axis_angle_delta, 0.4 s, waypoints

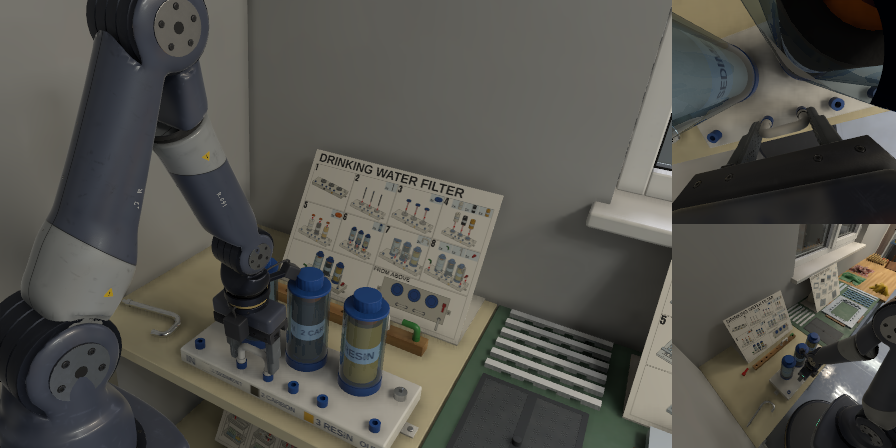R 362 -44 63, 11 0 -99, 0 -100 0, 65. Base. Camera -217 -490 686, 79 42 -45, 50 -87 6

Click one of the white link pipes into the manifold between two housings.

position: 0.0 -0.1 0.0; rotation: 0.32 0.95 0.01 0.5; gripper: 7.9
base: 0.0 0.0 0.0
